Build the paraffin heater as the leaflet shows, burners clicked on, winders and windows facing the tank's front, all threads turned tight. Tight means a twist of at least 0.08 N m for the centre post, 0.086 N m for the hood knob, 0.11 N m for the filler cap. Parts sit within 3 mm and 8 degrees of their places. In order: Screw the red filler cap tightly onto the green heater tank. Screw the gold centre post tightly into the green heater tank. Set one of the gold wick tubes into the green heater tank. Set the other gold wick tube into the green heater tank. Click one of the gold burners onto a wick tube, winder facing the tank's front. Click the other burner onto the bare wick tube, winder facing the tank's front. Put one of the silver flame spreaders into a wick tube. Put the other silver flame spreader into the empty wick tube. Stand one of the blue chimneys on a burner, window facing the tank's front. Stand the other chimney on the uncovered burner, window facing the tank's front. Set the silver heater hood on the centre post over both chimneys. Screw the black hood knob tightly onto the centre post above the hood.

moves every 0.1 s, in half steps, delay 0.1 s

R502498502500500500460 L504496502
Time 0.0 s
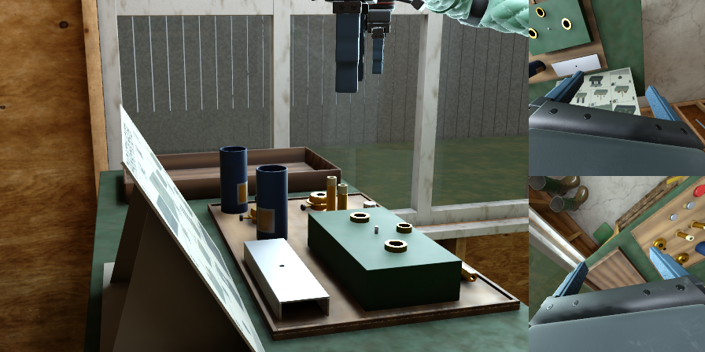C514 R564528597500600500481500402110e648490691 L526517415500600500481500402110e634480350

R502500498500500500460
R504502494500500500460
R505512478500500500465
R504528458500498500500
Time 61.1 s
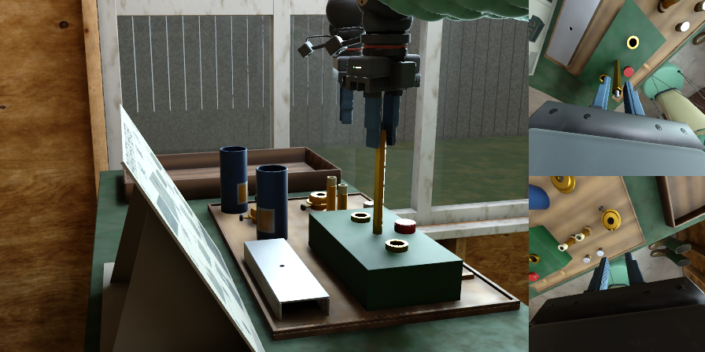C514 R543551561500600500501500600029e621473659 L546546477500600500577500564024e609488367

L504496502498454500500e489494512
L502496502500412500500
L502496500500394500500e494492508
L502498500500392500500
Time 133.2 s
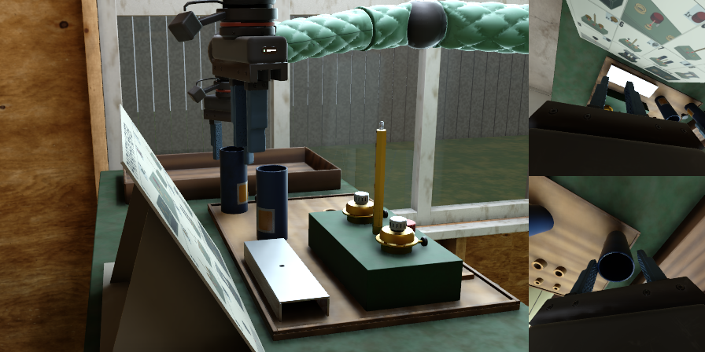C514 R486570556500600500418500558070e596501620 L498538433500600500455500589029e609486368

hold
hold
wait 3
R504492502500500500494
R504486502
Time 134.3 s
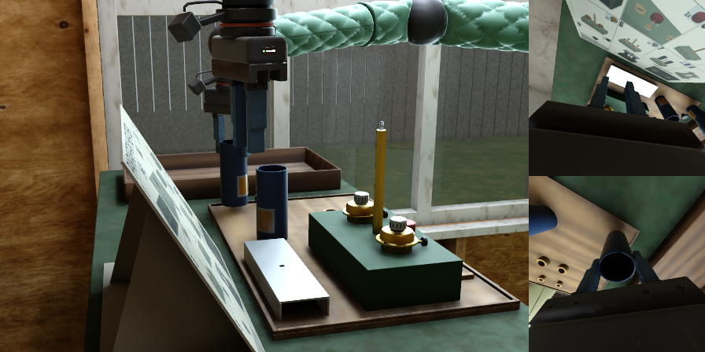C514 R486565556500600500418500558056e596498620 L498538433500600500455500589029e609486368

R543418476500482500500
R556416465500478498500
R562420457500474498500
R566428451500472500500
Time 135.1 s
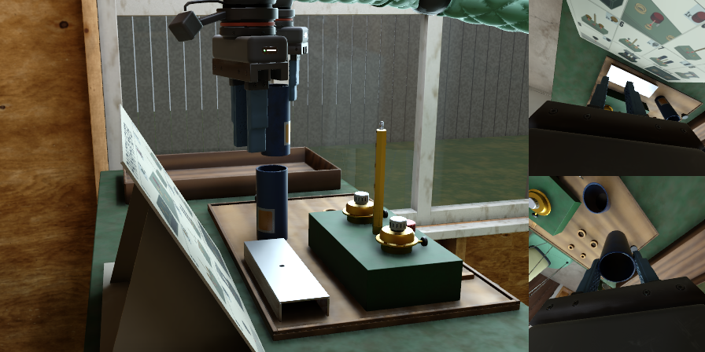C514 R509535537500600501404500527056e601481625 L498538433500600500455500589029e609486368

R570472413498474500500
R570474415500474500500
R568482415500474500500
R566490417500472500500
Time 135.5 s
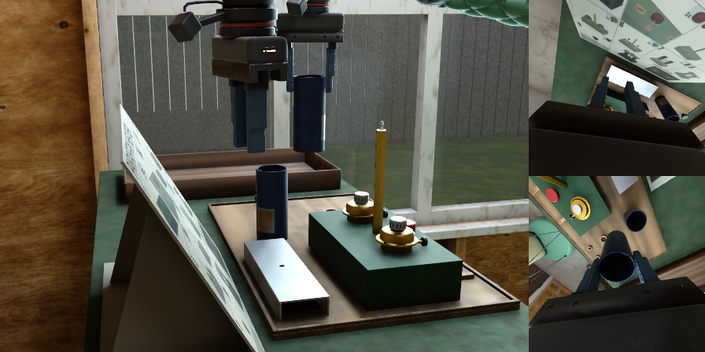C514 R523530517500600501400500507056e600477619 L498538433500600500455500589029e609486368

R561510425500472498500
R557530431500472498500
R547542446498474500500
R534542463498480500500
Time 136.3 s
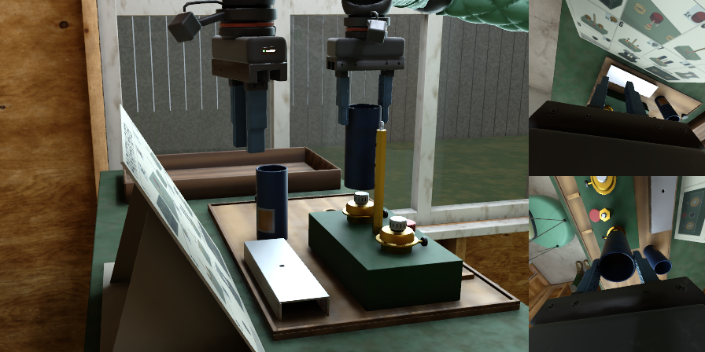C514 R541541494500600501403500474056e596482608 L498538433500600500455500589029e608486368

R502498502
hold
hold
hold
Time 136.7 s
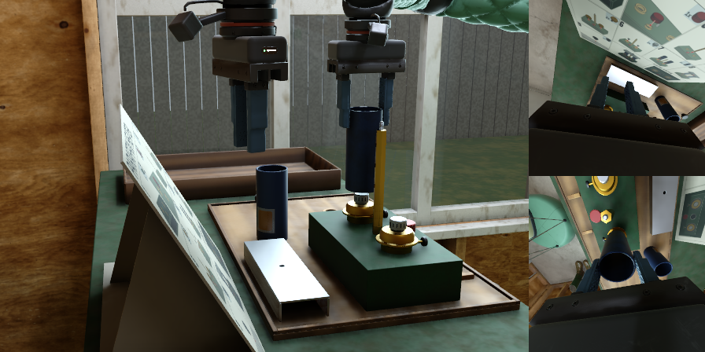C514 R541541493500600500403500474056e596482608 L498538433500600500455500589029e609486368

R502498502
R502502504
R502514504
R502526502
R502534502
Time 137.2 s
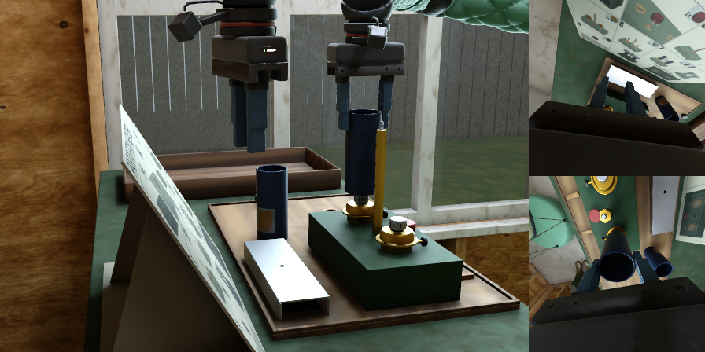C514 R541543494500600500403500474056e596483608 L498538433500600500455500589029e609486368

R502532500e493524486
R502520500
R504506502
R504500502
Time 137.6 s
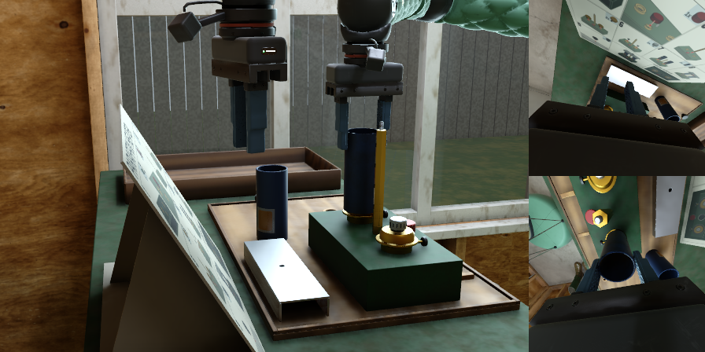C514 R541550493500600500403500474056e595486608 L498538433500600500455500589029e609486368

hold
hold
R502498502500500502514
hold
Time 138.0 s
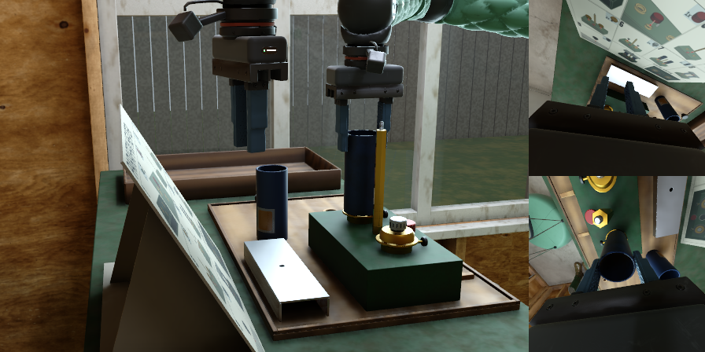C514 R541551493500600501403500474056e595486608 L498538433500600500455500589029e609486368

hold
hold
hold
R504492502
R504484502
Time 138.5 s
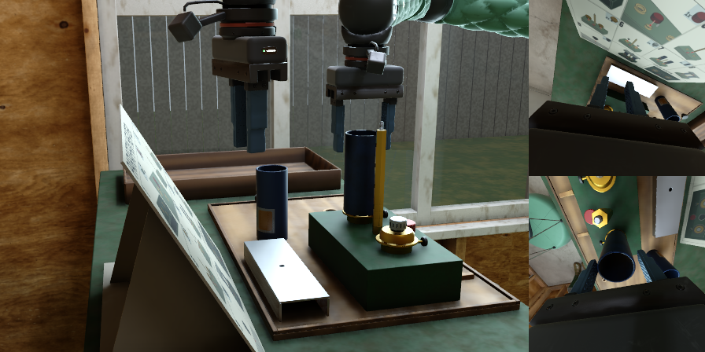C514 R541551494499600501403500474070e595486608 L498538433500600500455500589029e609486368

R502470502500502500500
R500454502
R494444506500508500500
R483440513500518500500
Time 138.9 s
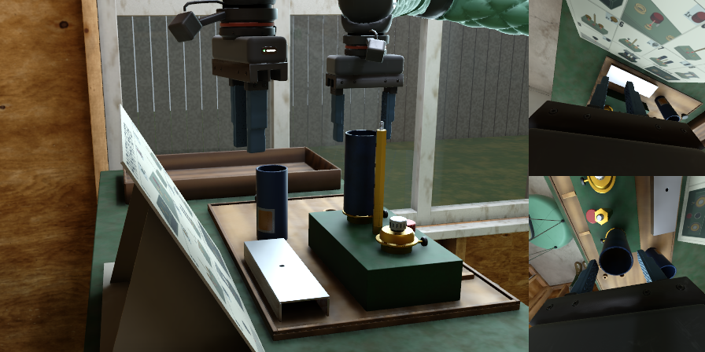C514 R541545494500600501403500475070e596483608 L498538433500600500455500589029e609486368

R465454524500536500500
R446472534500554500500
R434496539500564500500
R430516541498570502500
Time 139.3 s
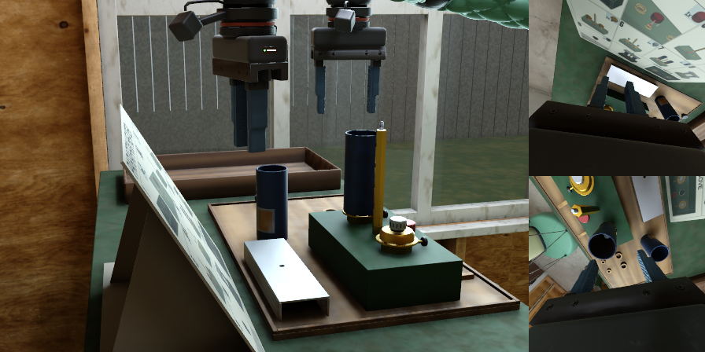C514 R533536498500600501400500501070e597479608 L498538433500600500455500589029e608486368

R430534541498574502500
R432548541500574502500e487530473
R440558535500568500500
R446564534500564502500
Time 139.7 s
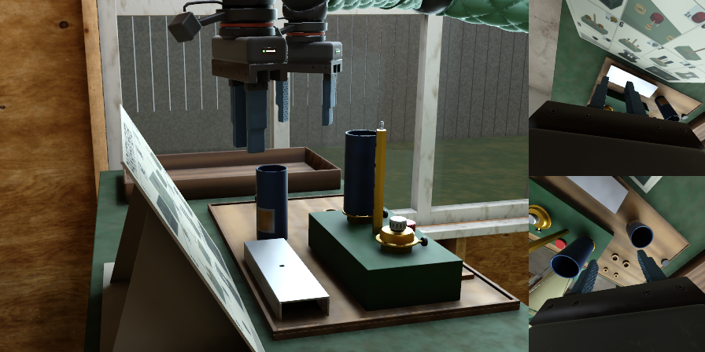C514 R517544507500600500416500554070e596482607 L498538433500600500455500589029e609486368

R455560528500556502500
R467544521500542502500
R481528513500526502500
R494510508500512502500
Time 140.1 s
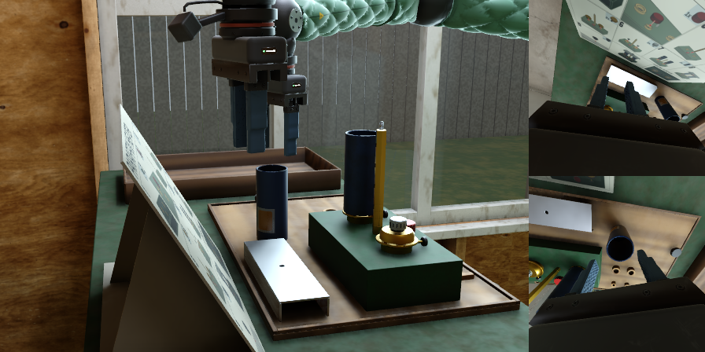C514 R506557513500600500445500584070e594488605 L498538433500600500455500589029e609486368

R500500504
R502498502500502500500
hold
R502496500
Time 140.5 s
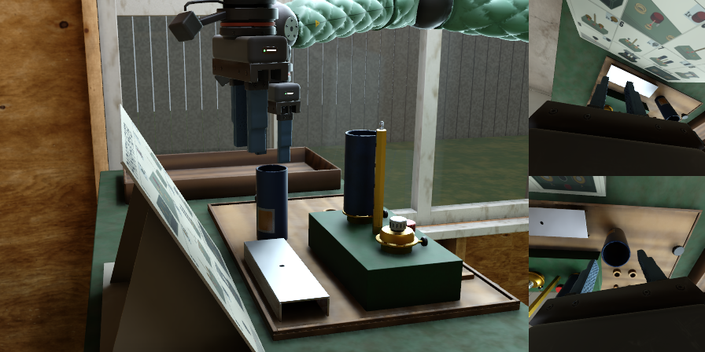C514 R505559514500600500450500587070e594490605 L498538433500600500455500589029e609486368

hold
hold
R504500502
R504506502
R502520500500498500500
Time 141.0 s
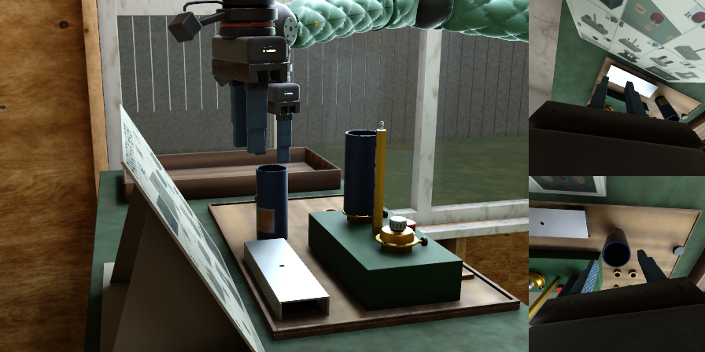C514 R505559513500600500450500587070e594490605 L498538433500600500455500589029e609486368

R502532500
R504538500
R504536502
R504524502
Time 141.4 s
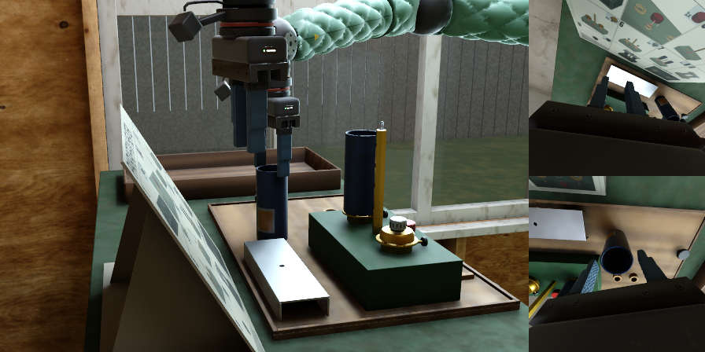C514 R505566513500600500450500586070e593493604 L498538433500600500455500589029e609486368

R502510502
hold
R504498502
R504496502500500500481
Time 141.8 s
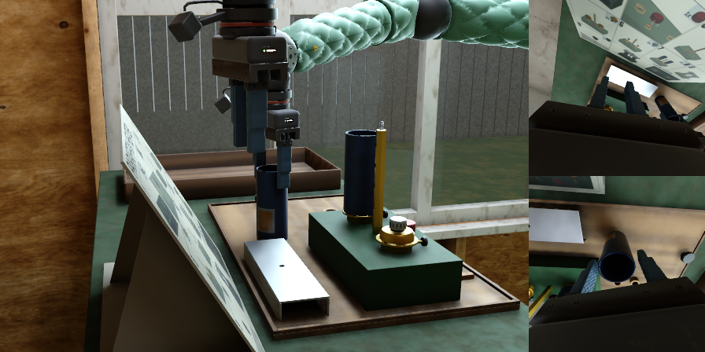C514 R505570513500600500450500586070e593495604 L498538433500600500455500589029e609486368

hold
hold
hold
hold
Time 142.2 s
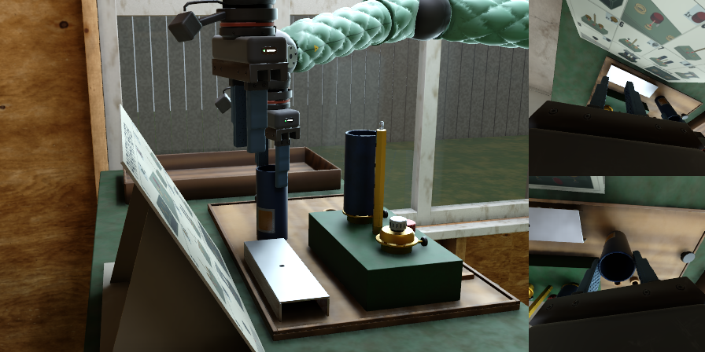C514 R505570513500600500450500586055e593495604 L498538433500600500455500589029e609486368

hold
R502498502500500500495
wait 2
R502494502
R502488502
R504470500
R506450498500496502500
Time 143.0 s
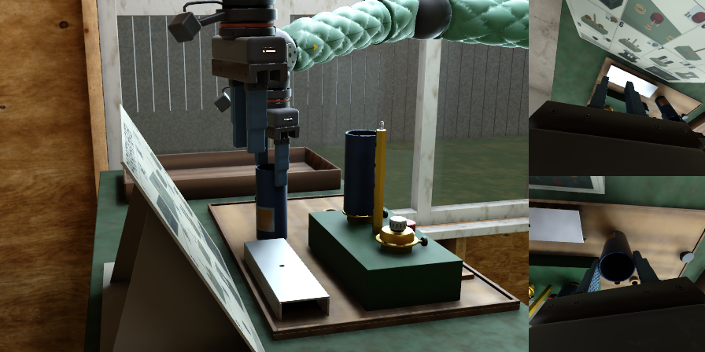C514 R505569513501600500450500586055e593495604 L498538433500600500455500589029e609486368

R512432491500488502500
R519420479500478500500
R528414465500466500500
R534412458500456500500
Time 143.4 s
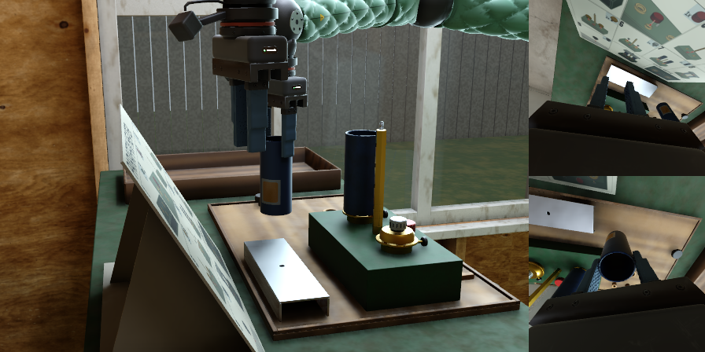C514 R508554510500600500439500579055e594489604 L498538433500600500455500589029e609486368

R540410450500448500500
R543412446500446500500e500472452
R543420442500442498500e500476446
R543428440500438498500
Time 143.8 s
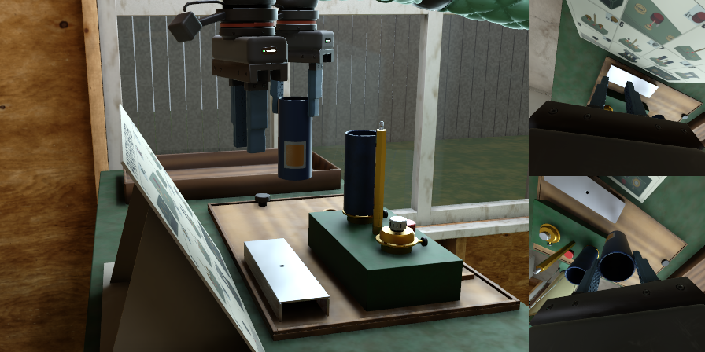C514 R516535498500600500413499549055e595479599 L498538433500600500455500589029e609486368

R541446436500438500500
R543460426498432500500
R544472422498428500500
R544478420500426500500
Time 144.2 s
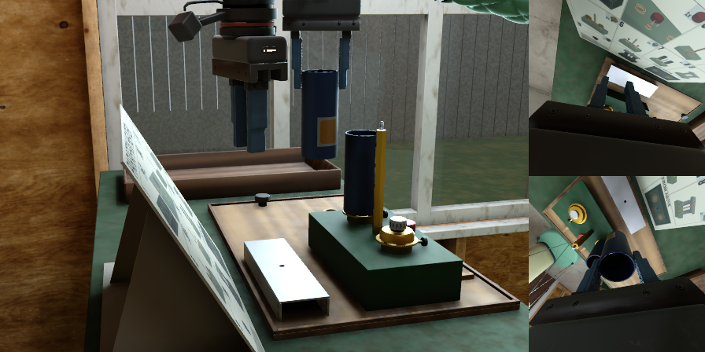C514 R524525482500600500400500501055e595475590 L498538433500600500455500589029e609486368

R544480422500428500500
R543484428500428500500
R547498438500428500500
R550516452500432500500
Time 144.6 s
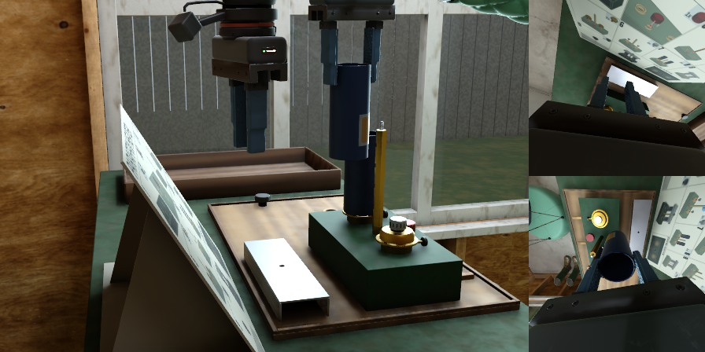C514 R533522465500600500415500447055e595475578 L498538433500600501455500589029e608486368

R555540472498436500500
R554558492498444500500
R550564504500452500500
R542556506500462500500
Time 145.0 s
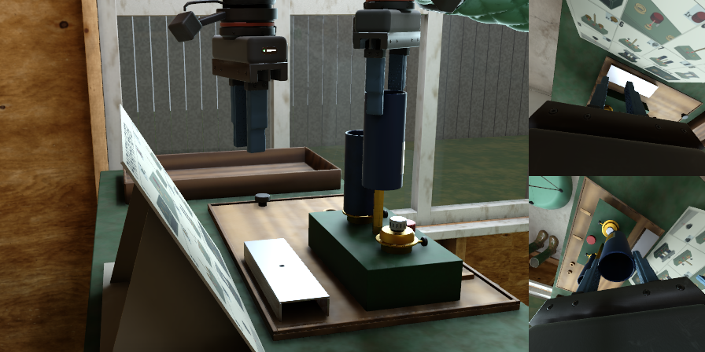C514 R545533460500600500448499414055e594481577 L498538433500600500455500589029e608486369

R530538505500476498500
R518520503500488498500
R508508500500496500500
hold
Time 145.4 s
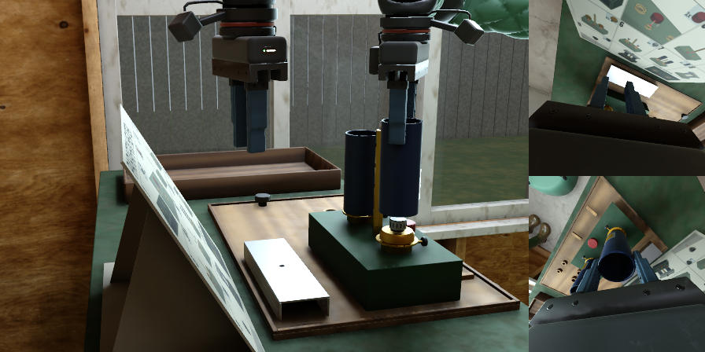C514 R550541460500600500463500407055e592487580 L498538433500600500455500589029e608486368

hold
hold
R502496504500498500500
R502500502500496500500
R502506502500492500500
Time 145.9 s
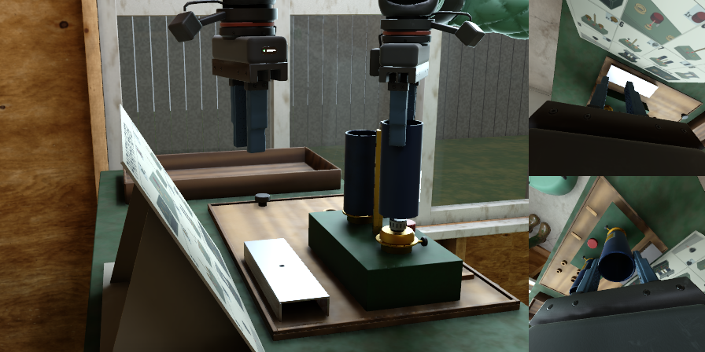C514 R550541460500600500463500407055e592487580 L498538433500600500455500589029e608486368

R504514502500492502500
R504524502500494502500
R502532502
R502528502e497522484
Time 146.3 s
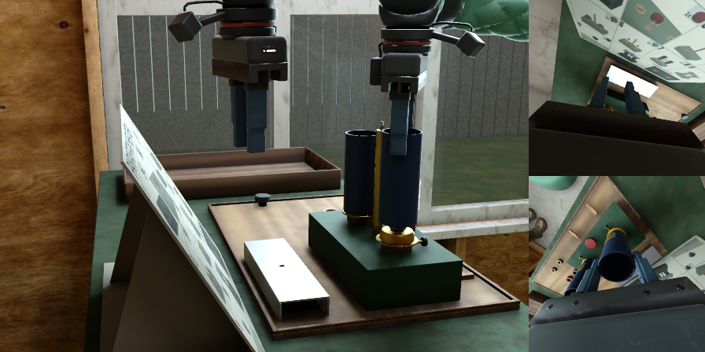C514 R550545460500600500468500405055e592489581 L498538433500600500455500589029e608486368

R504520502
R504510502
hold
R502500502
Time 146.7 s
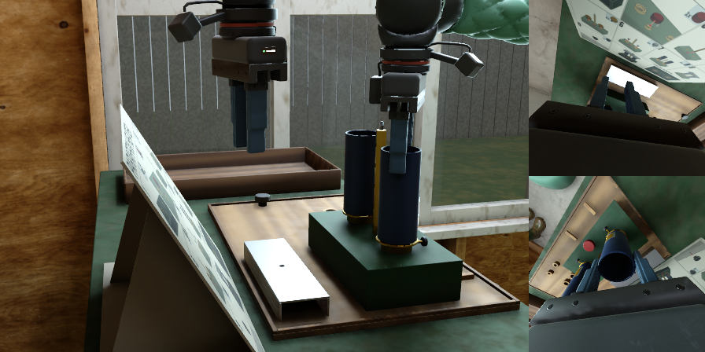C514 R550551461500600500468500405055e592491581 L498538433500600500455500589029e608486368

hold
hold
R502496502
hold
hold
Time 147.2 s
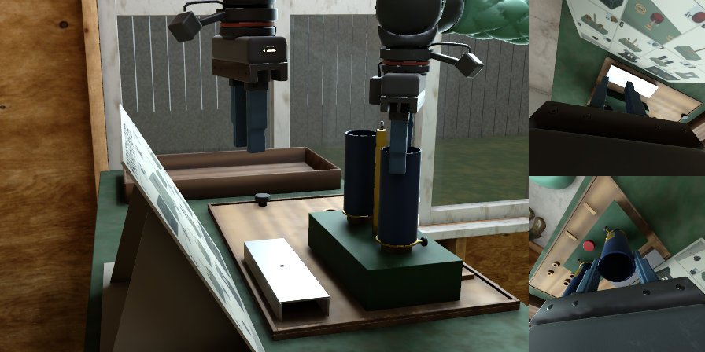C514 R550551461500600500468500405055e592491581 L498538433500600500455500589029e608486369

hold
R504496502
hold
hold
hold
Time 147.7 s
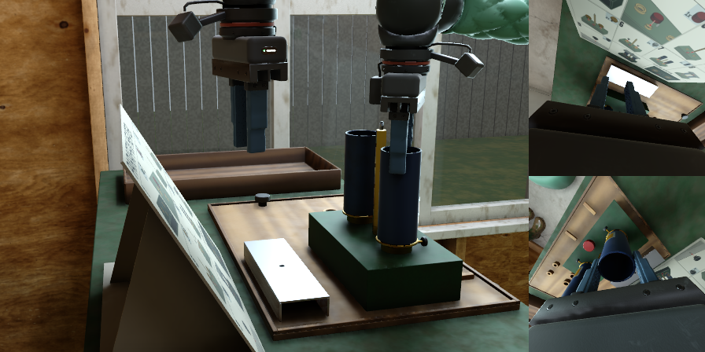C514 R550551461500600500468500405055e592491581 L498538433500600500455500589029e608486369

R502496502500500500515
hold
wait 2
L504496502500500500540
R504494500 L504500504500498500540
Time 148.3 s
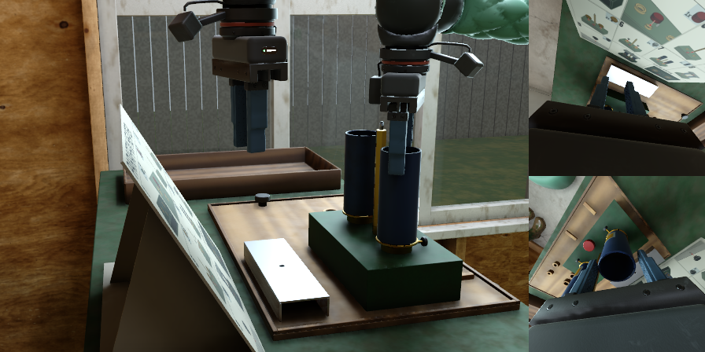C514 R550550461500600500468500405070e592491581 L498538433500600500455500589029e608486368

R502488500 L506506508500492500540
R502470502 L509520518500480500540
R506454504 L513536529500466500521
R513442513 L516554541500452500500
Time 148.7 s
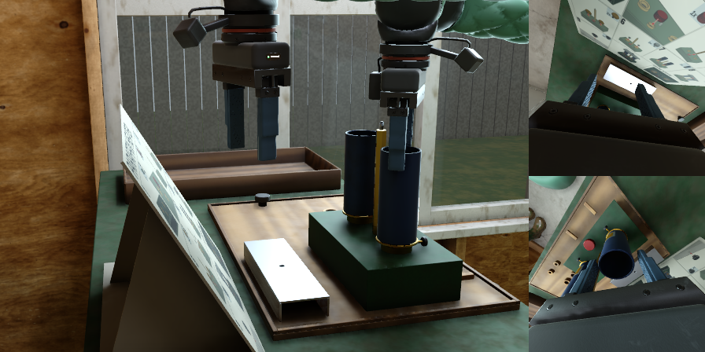C514 R549548461500600500468500405070e592490581 L499541435500600501448500586069e608487369

R523438525 L518566551500440500500e475520521
R534452548 L520570555500436500500e475516523
R543468570 L522574555500434500500e473520525
R536484590 L524576555500432500500
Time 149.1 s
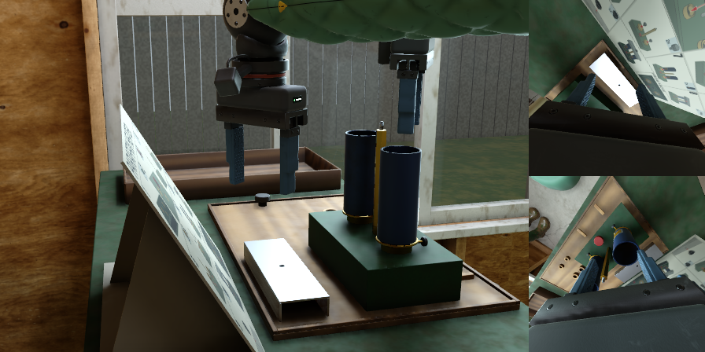C514 R554537466499600500468500405070e593484587 L502555445500600501417500556084e605490371

R521496603500500498500 L522576555500432500500
R505504612 L520576555500434500500
R491508616 L518570551500438500500e468520533
R485510617 L518556541500448500500
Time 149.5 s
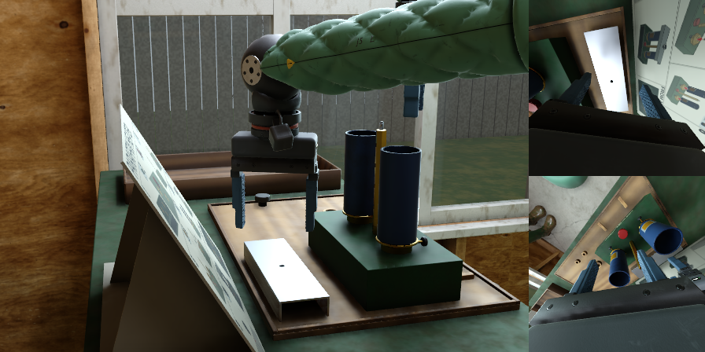C514 R559535488500600500468499405070e596484609 L506573457500600500400500508086e601495374

R485508617 L515538531500462500500
R485508615e526518585 L509522518500478500500
R482510619e530518585 L506510508500488500500
R479510615e530522577 L504500504
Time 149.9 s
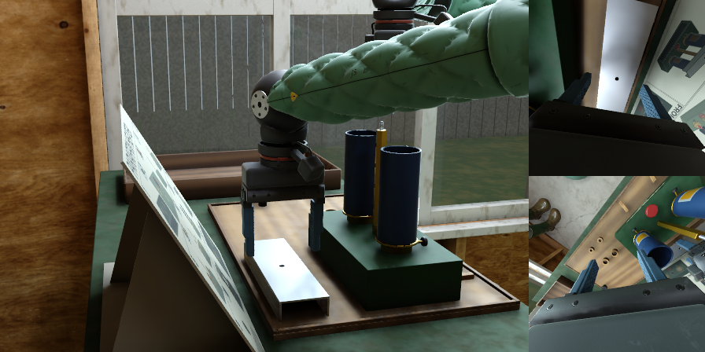C514 R554538514500600500468500405070e602486631 L509583464500600500402500478086e598496378

R471510615e531524571
R465510611e527524559
R461510604e526526553
R468510585e518522537
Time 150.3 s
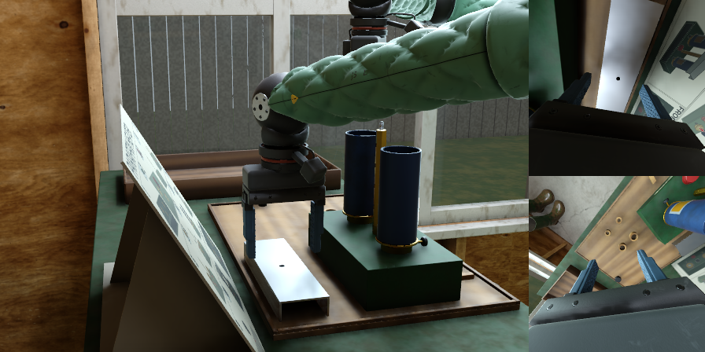C514 R548541539500600500468500405070e610489649 L509584464500600500403500476086e598497378

R475506565e513514525
R486502539
R493498520500500500500
R500498506
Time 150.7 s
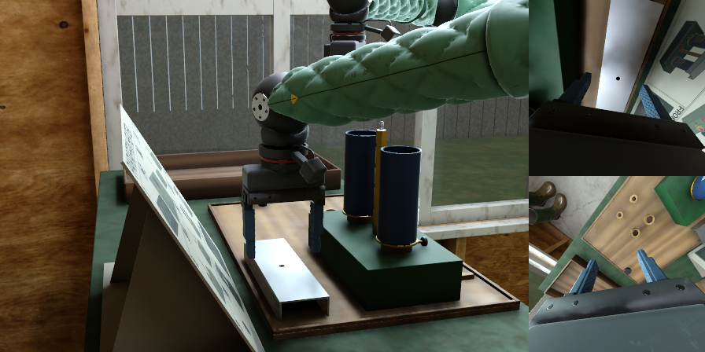C514 R542543553500600500468500405070e615491657 L509584464500600500403500476086e598497378

hold
R502498502
hold
hold
